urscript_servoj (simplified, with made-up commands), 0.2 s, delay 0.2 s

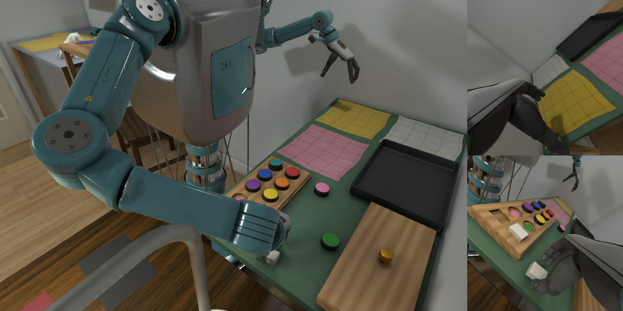R joints 49 62 -62 89 108 -60 -79, 427 -308 31, 0 1 -100, 5 100 1, 41, tips 15 19 124, 21 75 125, 4 74 126. L joints -24 40 45 130 57 -78 0, 333 460 144, 0 0 -100, -100 0 0, 96, tips 15 12 123, 21 -106 124, 4 -106 125. Torso joints 292. Base. Camera 554 -647 552, -43 67 -60, 84 54 -1
right: servoj([0.8549, 1.0904, -1.0864, 1.5454, 1.8805, -1.0541, -1.3812])
right: rq_move(147)
right: set_thumb([0.015, 0.019, 0.124])
right: set_index([0.021, 0.075, 0.125])
right: set_middle([0.004, 0.074, 0.126])
left: servoj([-0.4261, 0.6977, 0.7903, 2.2705, 1.0023, -1.3652, -0.0024])
left: rq_move(0)
left: set_thumb([0.015, 0.012, 0.123])
left: set_index([0.021, -0.106, 0.124])
left: set_middle([0.004, -0.106, 0.125])
set_torso([0.292])
set_base([0.000, 0.000, 0.0000])

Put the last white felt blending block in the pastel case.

right: servoj([0.8435, 1.0786, -1.0882, 1.5287, 1.8755, -1.0440, -1.3948])
right: rq_move(146)
right: set_thumb([0.015, 0.018, 0.124])
